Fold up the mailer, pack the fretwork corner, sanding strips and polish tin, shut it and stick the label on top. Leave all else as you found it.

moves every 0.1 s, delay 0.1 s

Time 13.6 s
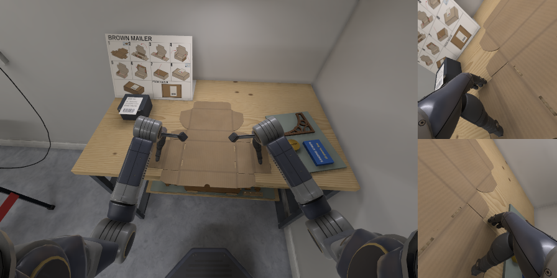C552 R549650354521597487504513599096t515488623i521608623m504608625r487607622l472604602e577624273 L448651355480597488502489401096t515512623i521394624m504393625r487393622l472396602e439629267 E500552

Lm500503501 B499500500
Ri500499501m501500501 B490500500
B476500500
Ri500497501 Li501501500m500505501 B466500500
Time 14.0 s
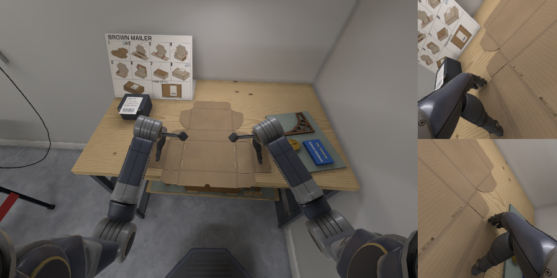C552 R549651354521597487504512599096t515488623i522609623m504609624r487607622l472604602e577624271 L448651355480597488502489401096t515512623i521394624m504392625r487393622l472396602e439628265 E500552

Rm501493502 B467500500
Rm501492502 Lm501506501 B478500500
Ri500501500 L500503502498500500500m500501500
Rm500499500 Lm500498500
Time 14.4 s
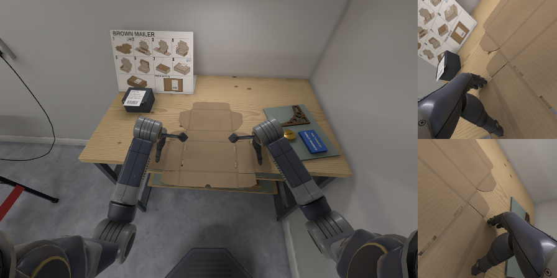C552 R549650355521597487504512599096t515488623i521604625m505607626r487607622l472604602e577624275 L448650356480597488503488401096t515512623i522395624m504397626r487393622l472396602e439629269 E500552

Ri500502499m499501499 Lm500497500
Ri500502499m500505499 Li500498500m500497500
Rm500506499 L499503496m500497499
hold
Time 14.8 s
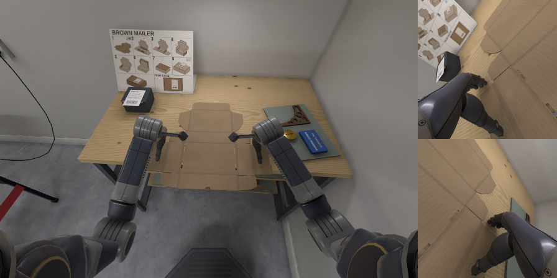C552 R549650354521597487503513599096t515488623i520605624m504605625r487607622l472604602e577624273 L448650355480597488502488401096t515512623i520397625m504394626r487393622l472396602e439628267 E500552

Li501499499
hold
hold
Rm500500501 Lm500501501
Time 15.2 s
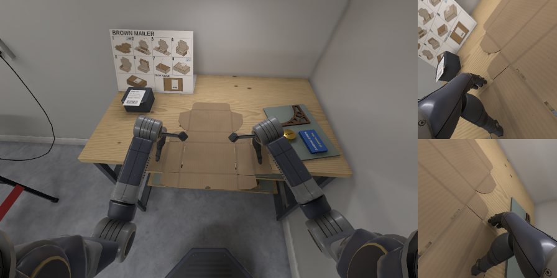C552 R549651354521597487503513599096t515488623i521607624m504607625r487607622l472604602e577624273 L448651355480597488502488401096t515512623i521394624m504393625r487393622l472396602e439628267 E500552

R500493502500500500500i501500500 L500492502500500500500
R500480508499500500500 L499477506499500501500i501502501
R502476517502500504500i500499500 L503471500503503499500i500502501
R504483526508501512500 L512480483511509495500i499501501
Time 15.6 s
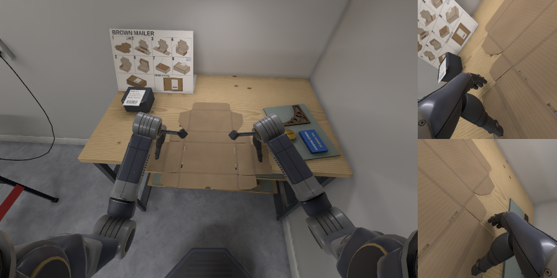C552 R549647356521597487503513599096t515488623i521606624m504607626r487607622l472604602e578622276 L448646356479597487502488401096t515512623i522394624m504393626r487393622l472396602e439627270 E500552

R506490531513501518500 L518488468517513492500i499499500
R508491533515501519500 L520489464519513492500
R508492534515501519500 L520490464519513492500
R508494535515501519500 L519492465519514491500
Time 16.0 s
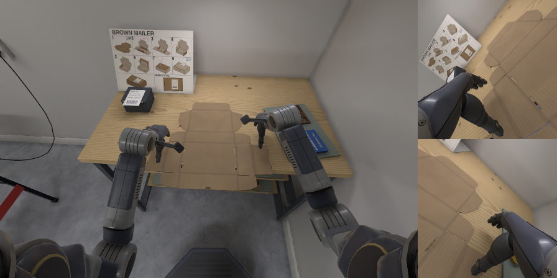C552 R550641370498600502503498600096t515488623i521605624m504607626r487607622l472604602e579621276 L455639347488599512486510402096t515512623i521396625m504394626r487393622l472396602e443633251 E500552

R508496535515502520500 L519493465518514491500
R508497534514503520500e503499500 L521494464518513491500
R508499532513504520500 L526497465518513490500
R507502530513506520500 L533502466517513489500
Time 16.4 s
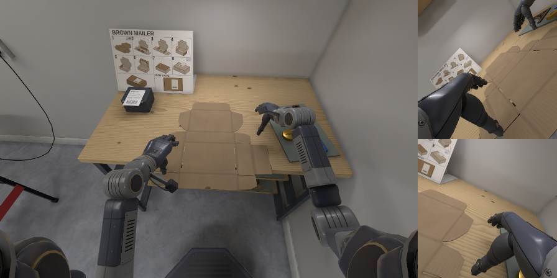C552 R552639386469593521509481598096t515488623i521606624m504607626r487607622l472604602e580621276 L465636333506592540470540413096t515512623i521396625m504394626r487393622l472396602e456630220 E500552

R505504527512506519500 L533505469515511489500
R504505523510506517500 L530507474512509490500
R503505521508506516500 L527509478510509491500e474486477
R503506523508506517500 L522521485508507493500e479494490
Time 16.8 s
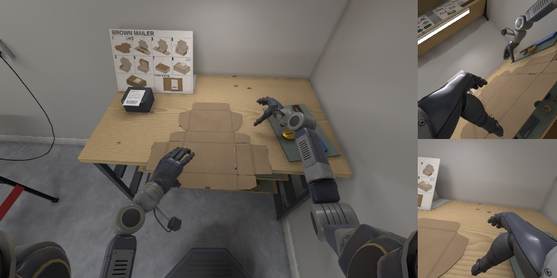C552 R553640400447576538523470593096t515488623i521606624m504607626r487607622l472604602e578620279 L480636321527578557464563431096t515512623i521396625m504394626r487393622l472396602e455620199 E500552

R503507525510506519500e483496517 L516533495505504496500
R503506518507505513500e482498513 L510526500
R501504506503503505500 L504509500
hold
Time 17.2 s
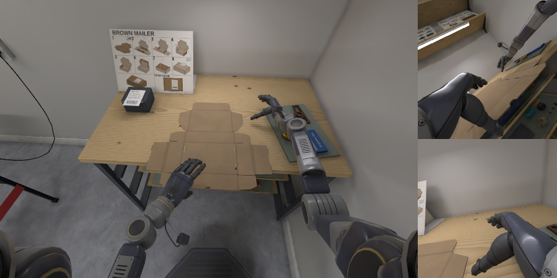C552 R554642410434557550538468587096t515488623i521606624m504607626r487607622l472604602e573618284 L488647318535571561464570439096t515512623i521396625m504394626r487393622l472396602e450619197 E500552

hold
hold
hold
hold
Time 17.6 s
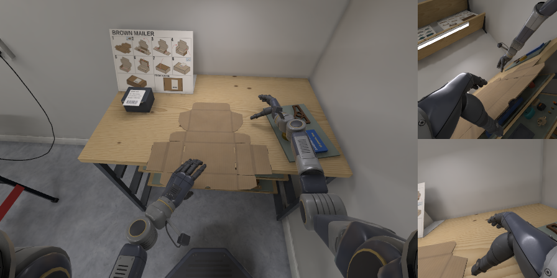C552 R554642410434555551539468586096t515488623i521606624m504607626r487607622l472604602e573619284 L488647318535571561464571439096t515512623i521396625m504394626r487393622l472396602e450619197 E500552

L500501500
hold
hold
hold
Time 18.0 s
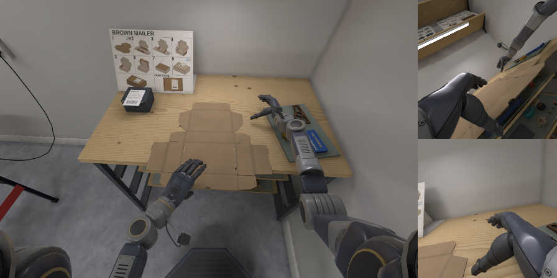C552 R554642410434556551539468586096t515488623i521606624m504607626r487607622l472604602e573619284 L488647318535571561464571439096t515512623i521396625m504394626r487393622l472396602e450619197 E500552

R500504499500500502500 L501515503
R500509499500501504500 L502530507
R500507499 L502528514500501500500
L501518519
